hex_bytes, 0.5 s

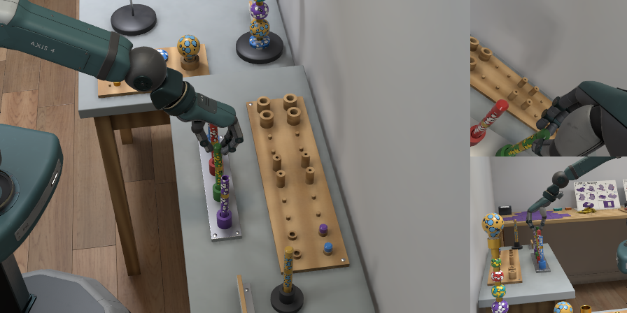R -61 1064 1027, 0 100 0, 100 0 1, 13, tips 15 32 124, 24 59 125, 7 61 125. Base. Camera 1210, -2 73 68, 100 2 0

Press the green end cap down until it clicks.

7F380175C800800800DA480080080080282180A80080E802800800800
